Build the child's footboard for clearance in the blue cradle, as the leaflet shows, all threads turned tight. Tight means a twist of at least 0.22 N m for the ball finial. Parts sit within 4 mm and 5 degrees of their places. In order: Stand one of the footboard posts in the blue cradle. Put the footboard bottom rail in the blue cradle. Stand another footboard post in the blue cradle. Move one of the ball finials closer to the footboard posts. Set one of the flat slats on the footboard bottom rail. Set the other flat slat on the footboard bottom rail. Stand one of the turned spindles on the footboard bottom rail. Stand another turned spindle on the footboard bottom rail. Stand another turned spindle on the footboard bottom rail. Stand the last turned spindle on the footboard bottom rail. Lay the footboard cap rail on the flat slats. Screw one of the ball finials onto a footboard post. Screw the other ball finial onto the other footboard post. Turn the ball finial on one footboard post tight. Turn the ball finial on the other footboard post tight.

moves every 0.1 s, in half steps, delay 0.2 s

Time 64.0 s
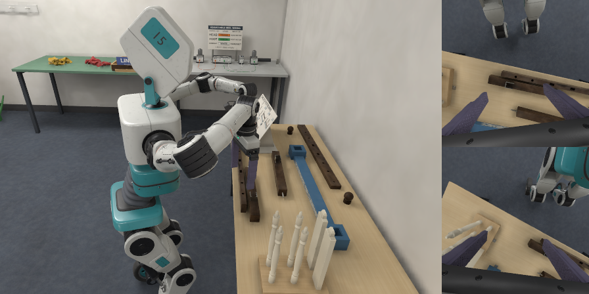C530 R521654459500600500466500594128e486593393 L528665531500600500466500594128e483609591

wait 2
R500500498500502500500
R502498496500506500500
R503498494502510498500
R505498491502514498500
R505496489502518498500e487502491
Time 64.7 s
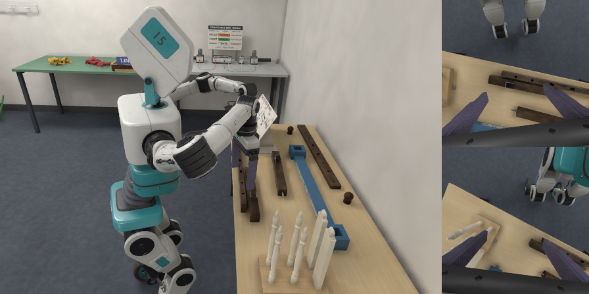C530 R521653458501600500469500595128e485593393 L528665531500600500466500594128e483609591

R505494489504524498500e483502490
R505496487506528497500e483508488
R506496483506530497500e483512488
R508496483506532497500e483514486
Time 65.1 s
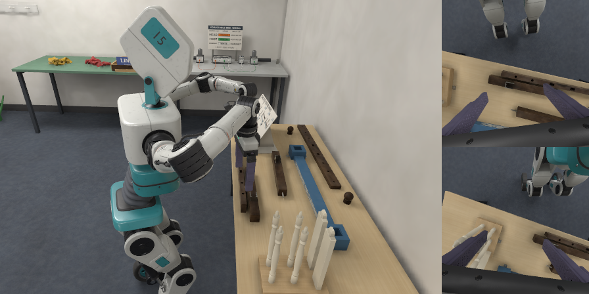C530 R522652456503600503485498599128e483595391 L528665532500600500466500594128e483609591

R508496483506534497500e483516486
R508496483508538497500e483518486
R508496483510542497500e480522484
R507496485510542499500e482524484
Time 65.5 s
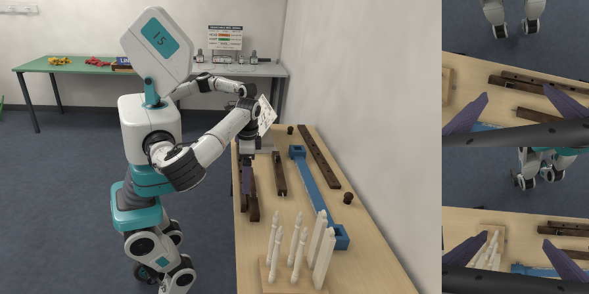C530 R524652452506600507510492599128e479598387 L528666532500600500466500594128e483609591

R507498485510544501500e487526485
R509498487512546501500e487528485
R509500491514546501500
R510502495514546503500
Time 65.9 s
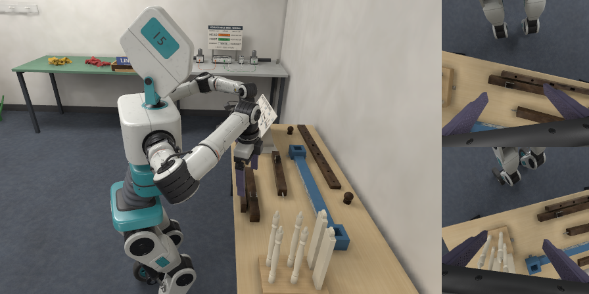C530 R526651449510599513543484589128e475604383 L528665531500600500466500594128e483609591

R510502497516546504500e495534490
R510500501516548504500e501542490
R510500503517546506500e505538493
R511502507517546508500e510534497
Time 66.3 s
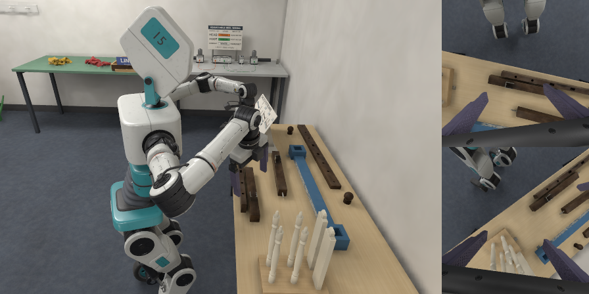C530 R528651448514597521572475565128e473612381 L528666532500600500466500594128e483609591

R511500511517546508500e514536499
R511500515515544509500e520532502
R512498519515542511500e524528504
R512496523515540511500e524524504
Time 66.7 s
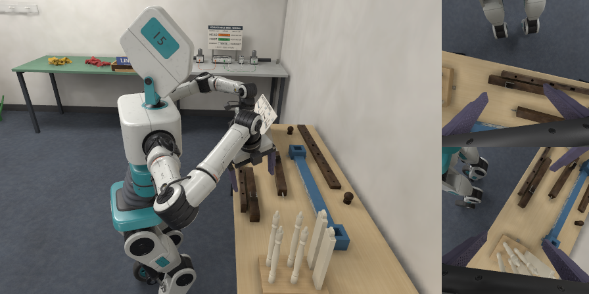C530 R531651450517594529591474532128e475620379 L528666531500600500466500594128e483609591

R512494523513540511500e525518506
R512492525513540511500e527512507
R513490527513540509500
R512488525511538509500
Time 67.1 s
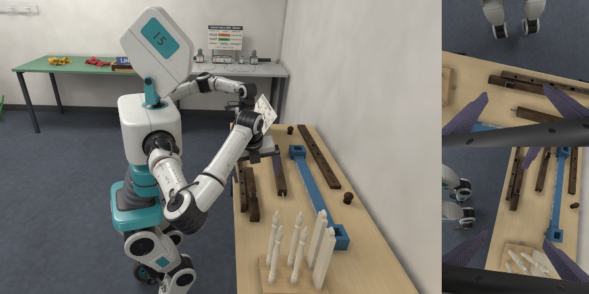C530 R533650455519592533598480499128e480625381 L528665531500600500466500594128e483609591

R512486525509536509500e531500513 Le498500500
R512486525507536507500e527490513 Le498500502
R512482525507538505500e526488516
R512480521507538505500e524486516
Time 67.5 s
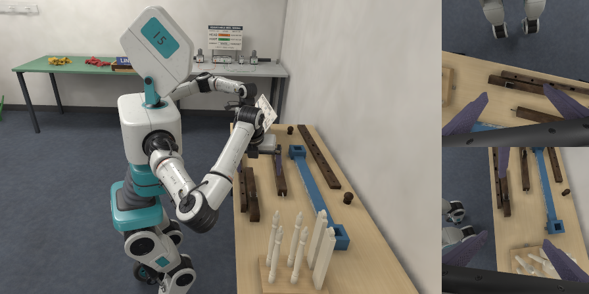C530 R536647460522591534595488470128e487627383 L529665531500600500466500594128e483609591

R512482517507536505500e517480514
R511480515504536504500e517476512
R511478513504534502500e515474513
R509480511504532502500e513474513
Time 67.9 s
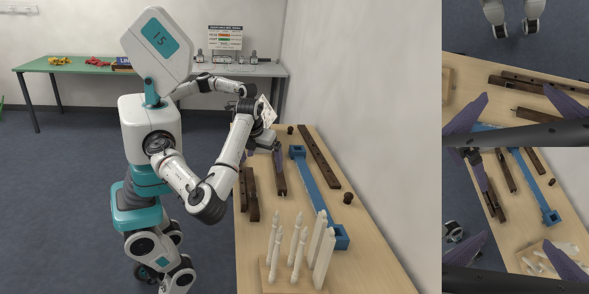C530 R539643465528591531582494443128e492623386 L528666531500600500466500594128e483609591

R509480507504532500500e511478511
R510480503504532500500e507476509
R508480501504530500500e503474508
R508480501504528498500e501474506
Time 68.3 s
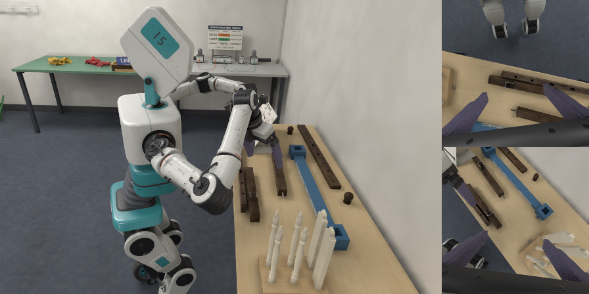C530 R541639467535590526565497424128e495618389 L528666531500600500466500594128e483609591

R508480499504528496500e501476506
R508482497504526496500e499476506
R506484495502522498500e496478504
R506484495502520498500e496478504
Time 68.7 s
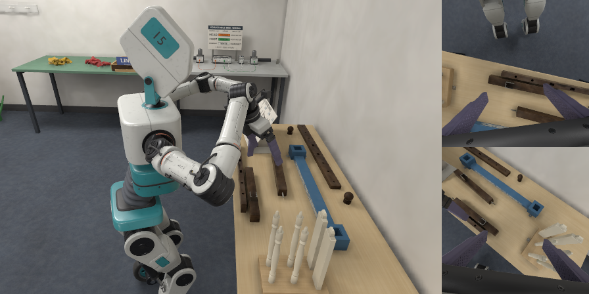C530 R543634467542589520546498411128e496612391 L528665531500600500466500594128e483609591

R504486496504518496500e496486502
R504488496504514496500e494488501
R504492496502512498500
R504492498502510498500
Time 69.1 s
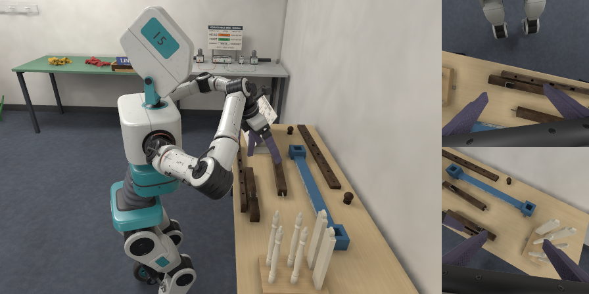C530 R544631466546587515532499405128e495608392 L528665531500600500466500594128e483609591

R502494498500506500500
R500496498500504500500
hold
hold
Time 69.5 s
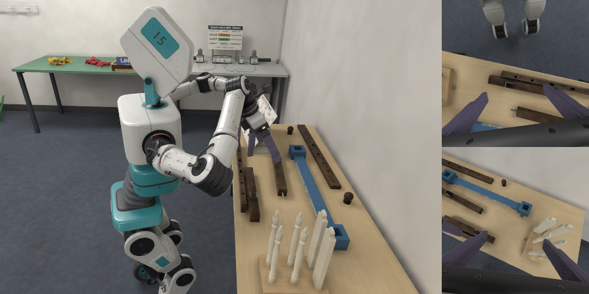C530 R544629465548587513526500403128e495606392 L528665531500600500466500594128e483609591

L498498504500496500460
L495496509498490498460
L492492517496482498460
L488488523494476499500
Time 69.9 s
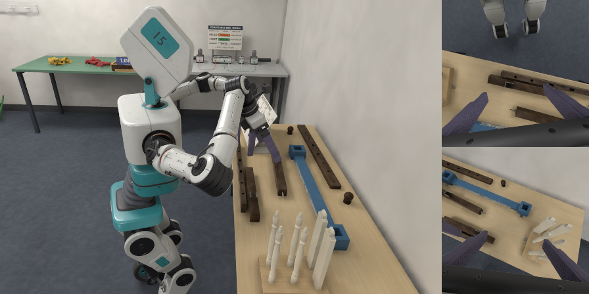C530 R544629465548587513526500403128e495606392 L528665532500600500463500593128e483609591

L485488528492472497460
L485486530492468497480
L485486530492468497500
L485486530492468497500
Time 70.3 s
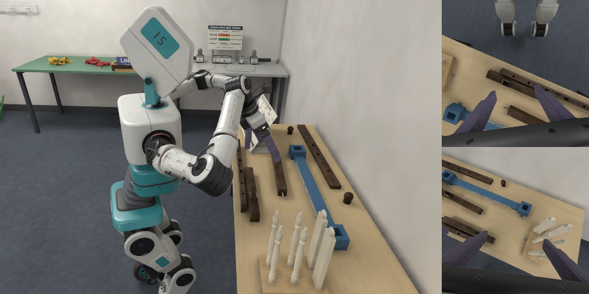C530 R544629465548587513526500403128e495606392 L525663537503600495446506584088e480608599

L485486532492466499500
L485486532492466499500
L485486530492468497500
L487486529492470497500
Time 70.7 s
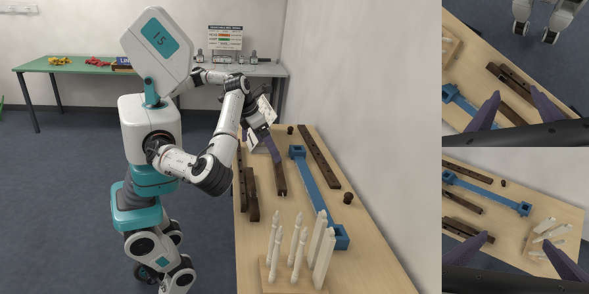C530 R544629465548587513526500403128e495606392 L522660544508599490426513567070e474608609

L487488529492468499500
L487488529492468499500
L487486529492468497500
L485486530492466497500
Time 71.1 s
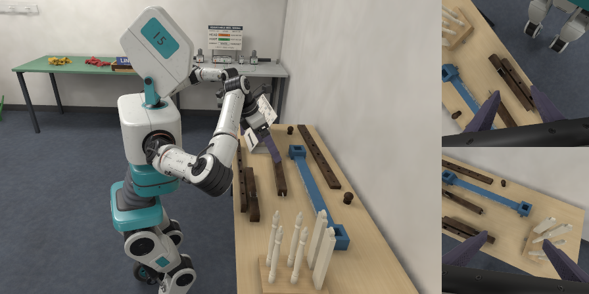C530 R544629465548587513526500403128e495606392 L519657551513598486413518545070e467608618

L485486530492466497500e461492530
L487486529492466497500
L489486529492468497500
L489488529492468499500
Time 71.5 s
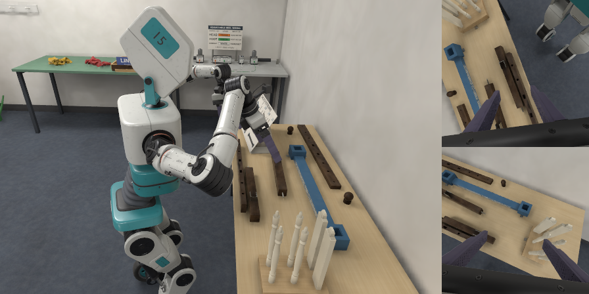C530 R544629465548587513526500403128e495606392 L516654558520597484405523520070e458607625

L489488529494468499500
L489488527494468497500
L487488527492468497500
L487488529492468497500
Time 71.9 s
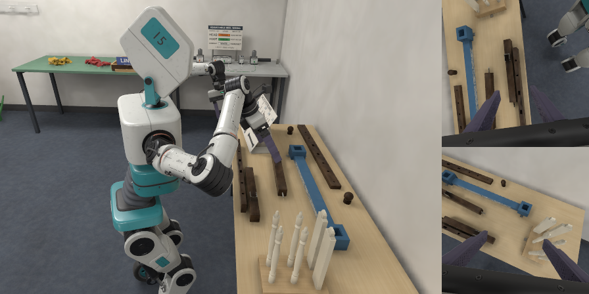C530 R544629465548587513526500403128e495606392 L513651564526595484404526494070e451607631

L489488529492466497500
L489488529492466497500
L487488529492468497500
L489488529492468499500
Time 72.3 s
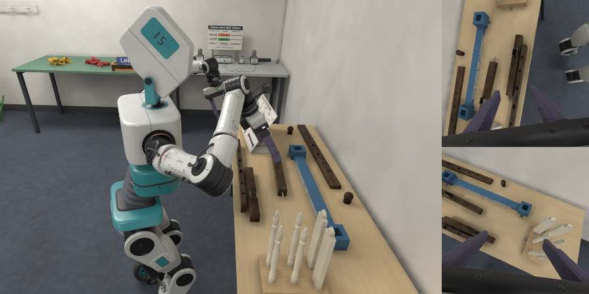C530 R544629465548587513526500403128e495606392 L510648570533593485410527467070e443607635

L489488527494468499500e469492509
L489488527494468497500
L487486529492468497500
L487486531492468497500
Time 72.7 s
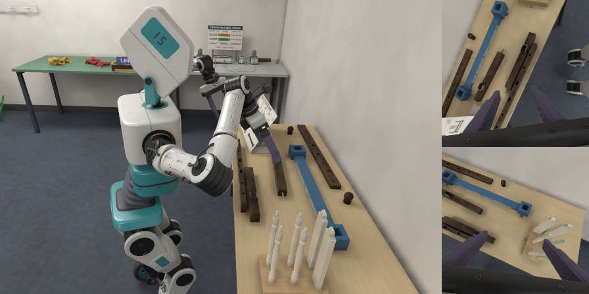C530 R544629465548587513526500403128e495606392 L508645577539592489421527444070e435607638

L487488531492468497500
L487488531492466497500
L485486532492466497500
L485486532494468497500
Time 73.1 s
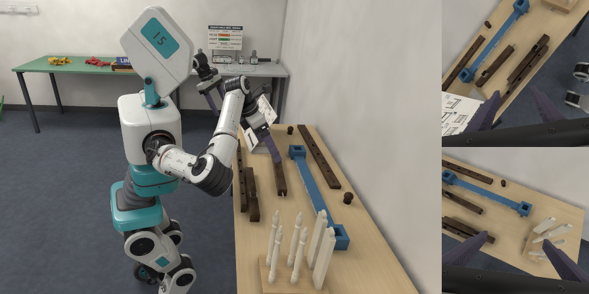C530 R544629465548587513526500403128e495606392 L505642584544590493439524425070e428607640

L487488531494468499500
L487488531492468499500
L485486534492466497500
L483486536492466497500
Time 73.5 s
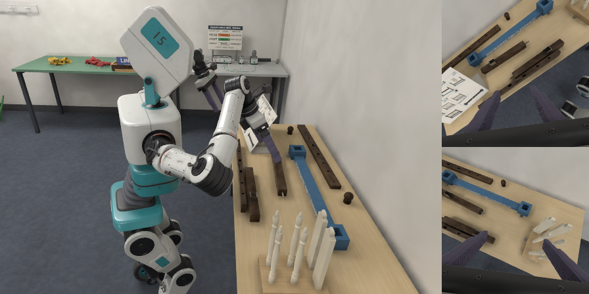C530 R544629465548587513526500403128e495606392 L502639591546589500461520410070e422608641

L483486534492466497500
L485486534494468497500
L485488534494468497500
L483488534492468497500
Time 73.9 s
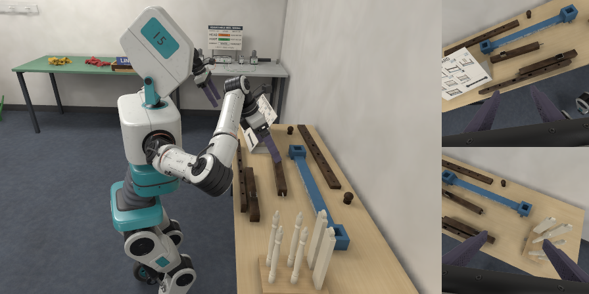C530 R544629465548587513526500403128e495606392 L498636599548587506486514402070e417609642

L483486534492468497500e480498500
L483486534494468497500e482498500
L483486534494468499500e484500502
L483488536492468499500
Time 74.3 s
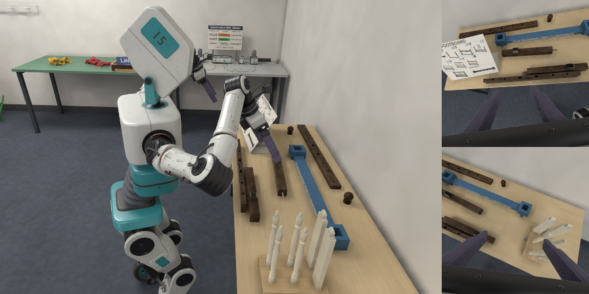C530 R544629465548587513526500403128e495606392 L494633606548587513511508401070e413610642

L483488534492468497500
L485488532494472497500
L490490521496480498500
L493494513498488500500
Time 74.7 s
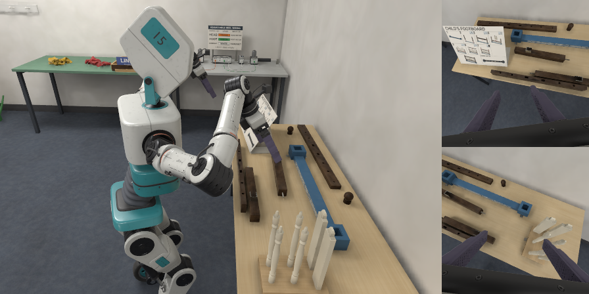C530 R544629465548587513526500403128e495606392 L491630614547586519535502406070e410610642

hold
hold
hold
B499500503
B496500512
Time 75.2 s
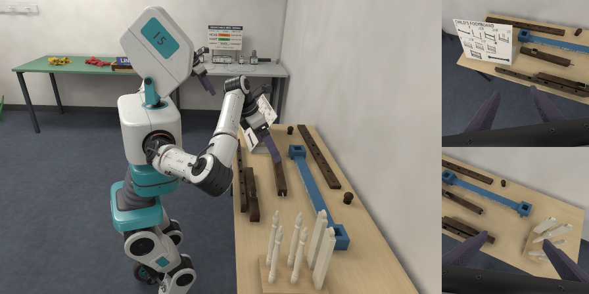C530 R544629465548587513526500403128e495606392 L489629616545587521542500409070e409610642

B491500525
R498500502 L496500502 B487500539
B483499550
R500500502 B480499559
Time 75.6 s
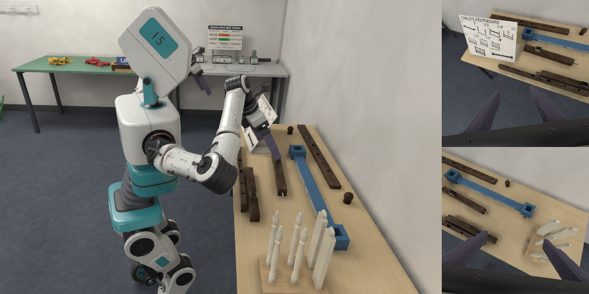C530 R544629471547587515531500405128e497606395 L481629619544587524547500412070e402610641

R500500502500498500500 B478499566
L498500500500498500500 B477498570
L498500500 B476498572
B476498572
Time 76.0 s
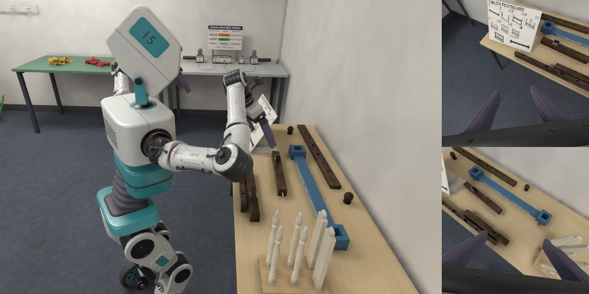C530 R540629492543587524549500413128e508605407 L450629624539587532563500422070e370610632

B477499569
B479499563
B482499555
R503500499 L502500501500500500500 B485499546
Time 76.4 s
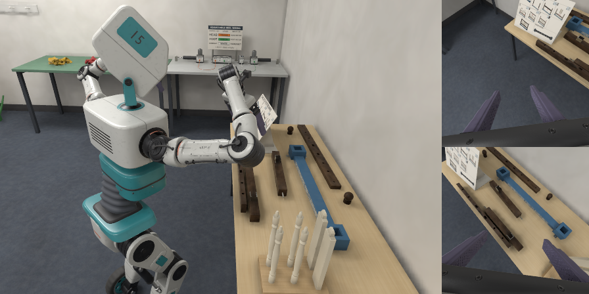C530 R531629513537587533567500426128e519605424 L414629623531587539579500438070e334610613

B488499534
R501500498 L502500501 B493500521
L503500499 B498500509
R503502499 L504502500 B506500503
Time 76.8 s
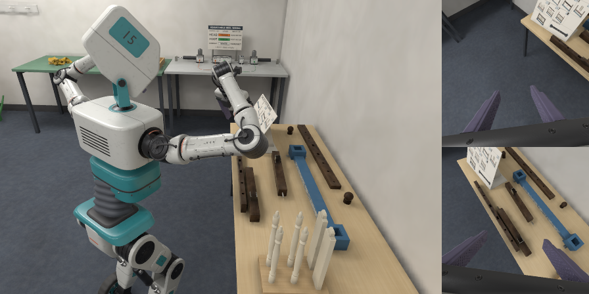C530 R523629524533587538576500435128e523605436 L393629618526586543586500449070e313610596

B517500504
R501500503500502500500 L503502504 B529500508
R502502505 B540501512
B549501515
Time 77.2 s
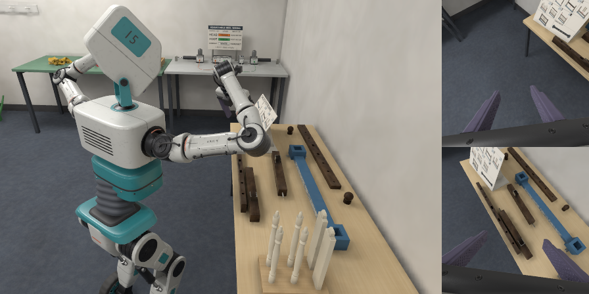C530 R526629529532587539577500436128e526606440 L394629621525586544587500450070e313610596

B556501517
L502500501 B560501519
B563501519
B563501519
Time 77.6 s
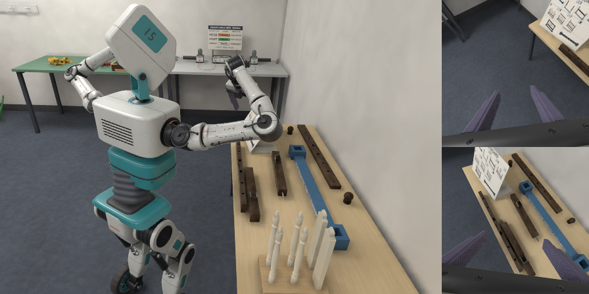C530 R536629555531587540579500439128e540606463 L400629640523587545589500455070e320610610

B560501518
B555501517
B549501515
B540501512
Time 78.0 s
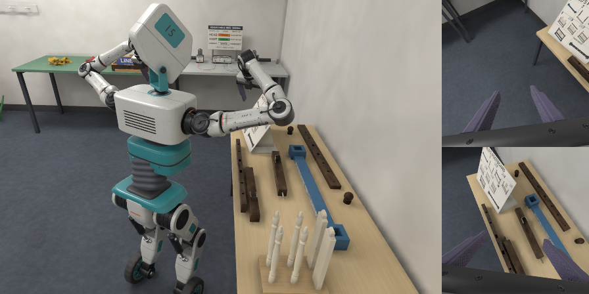C530 R548630586528587541583500444128e557606495 L407629664520587546592500460070e329610628

B530500509
B519500506
hold
B502500496
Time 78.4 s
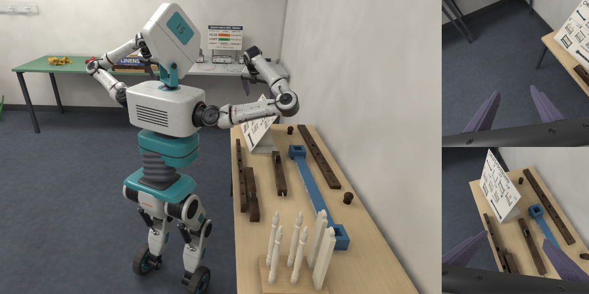C530 R554630605527587542585500447128e567606516 L411630678518587546593500463070e334610641

B503500487
B506500478
R503502502 L503502502500502500500 B510499470
R501500498 L502500501 B513499462
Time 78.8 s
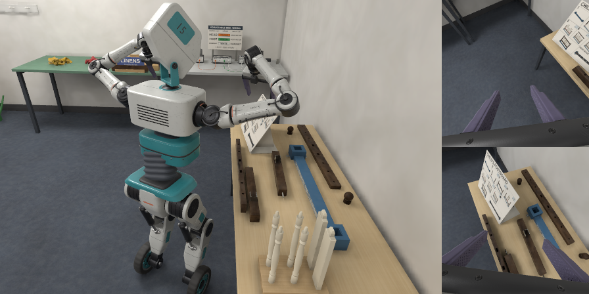C530 R555629603528587542583500445128e567606517 L414629679520587546592500461070e336610644

B515500454
B517500447
R500500500 B519499441
L503500499 B520498435
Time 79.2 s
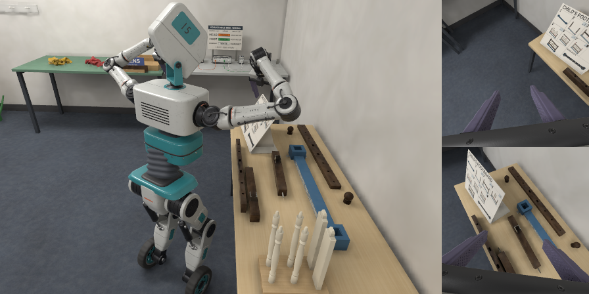C530 R564629592533587538576500435128e565606506 L434629686526587543586500449070e350610659

B522498431
R501500498 B523499427
B524499424
B524498421
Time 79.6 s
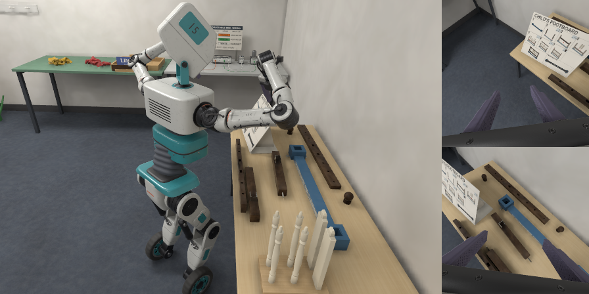C530 R575629573540587530561500421128e559606489 L467629691534587537574500432070e378610682

B524498420
B525498421
L500500500 B525498422
B524498423
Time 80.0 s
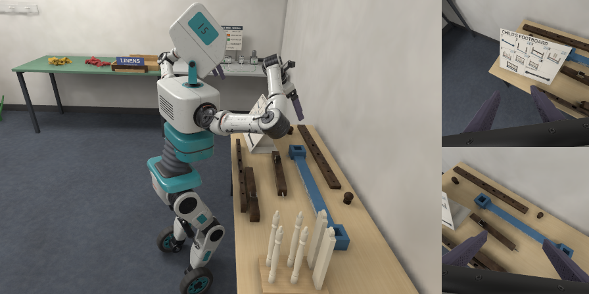C530 R583629547546587520539500408128e546606470 L507629689542587527555500416070e418610701

B522498426
B521499431
B520499436
B519499441
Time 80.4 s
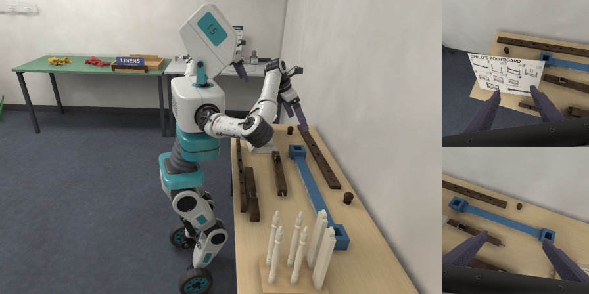C530 R584629522549587509517500401128e530606455 L543629677547587517534500406070e460610710

B517499447
L498498501 B514500454
B512500461
R499498503 B509500469
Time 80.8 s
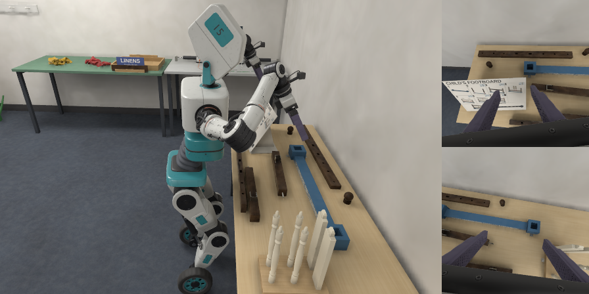C530 R581629503550587500499500400128e515606447 L568629663549587508517500401070e494610710

R501500502 B507499478
L498500501 B504500487
R501500502
hold
